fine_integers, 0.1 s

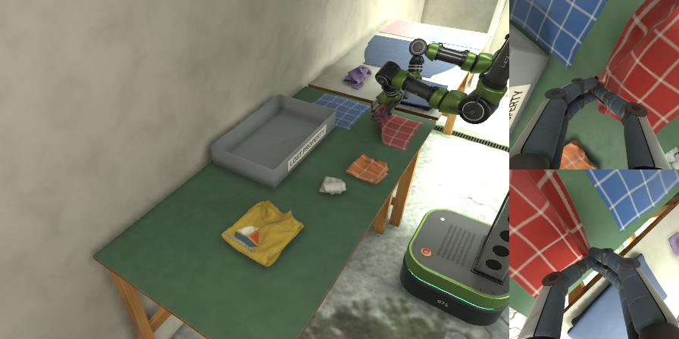R 507 -96 96, 41 8 -91, 79 -52 31, 0, tips 0 -5 145, 12 0 146, -12 2 147. L 517 106 96, 41 -8 -91, -80 -52 -31, 0, tips 0 8 146, 12 -5 147, -12 -4 147. Base. Camera 31 1598 1004, 48 -61 -62, -80 -59 -4
50746,-9610,9563,25562,14600,6091,0,0,-486,14467,1151,49,14619,-1152,221,14682,51685,10648,9575,-25517,14700,-6124,0,0,791,14590,1151,-451,14701,-1152,-377,14689,0,0,0

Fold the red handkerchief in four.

48839,-9362,10043,24624,15294,6977,0,0,705,13899,1152,-914,14156,-1152,-936,14169,49846,10902,10037,-24527,15391,-7031,0,0,-687,13881,1151,757,14163,-1151,769,14160,1,-23,-2
